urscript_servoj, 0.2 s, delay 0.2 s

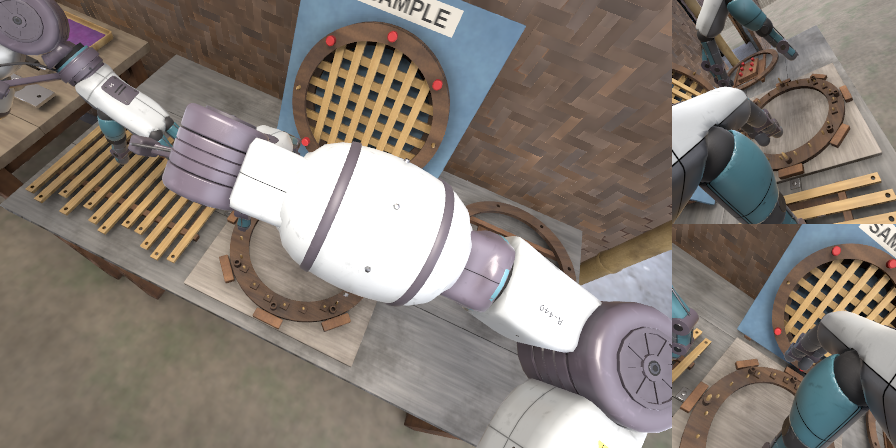R joints 139 20 -81 112 68 -98 89, 669 118 234, 0 0 -100, 100 0 0, 119, tips 21 -14 152, 30 130 154, 6 130 155. L joints 111 69 -56 102 121 -85 -43, 651 327 194, -8 -8 -99, -17 98 -6, 119, tips 21 14 152, 30 -130 154, 6 -130 154. Torso joints 279. Base. Camera 386 -57 729, 48 7 -87, 37 -92 13
servoj([2.4194, 0.3487, -1.4211, 1.9564, 1.1938, -1.7141, 1.5502]) # right
rq_move(0) # right
set_thumb([0.021, -0.014, 0.152]) # right
set_index([0.030, 0.130, 0.154]) # right
set_middle([0.006, 0.130, 0.155]) # right
servoj([1.9402, 1.2035, -0.9824, 1.7841, 2.1197, -1.4813, -0.7469]) # left
rq_move(0) # left
set_thumb([0.021, 0.014, 0.152]) # left
set_index([0.030, -0.130, 0.154]) # left
set_middle([0.006, -0.130, 0.154]) # left
set_torso([0.279])
set_base([0.000, 0.000, 0.0000])

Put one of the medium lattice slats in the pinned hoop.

servoj([2.4219, 0.3490, -1.4189, 1.9563, 1.1958, -1.7153, 1.5495]) # right
servoj([2.1145, 1.1901, -1.2072, 1.7471, 2.1902, -1.4460, -0.8732]) # left
set_torso([0.277])
